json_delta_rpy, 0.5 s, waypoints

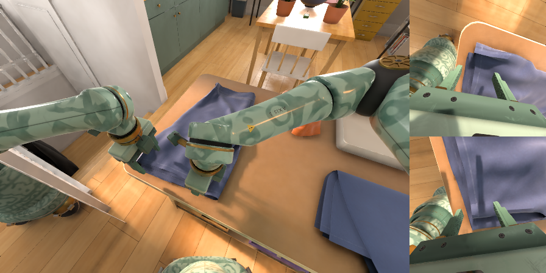R 363 9 39, 12 9 -99, 92 -38 8, 69. L 423 165 43, 4 -9 -99, 92 -38 7, 69. Base. Head 0 53. Camera 185 0 462, 61 0 -80, 0 -100 0

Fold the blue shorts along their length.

{"right": {"position": {"x": 1.0, "y": 1.8, "z": -24.1}}, "left": {"position": {"x": -1.6, "y": 1.2, "z": -27.2}, "rotation": {"roll": 0.0, "pitch": -0.1, "yaw": 0.1}}, "head": {"pan": 0.0, "tilt": -0.1}}
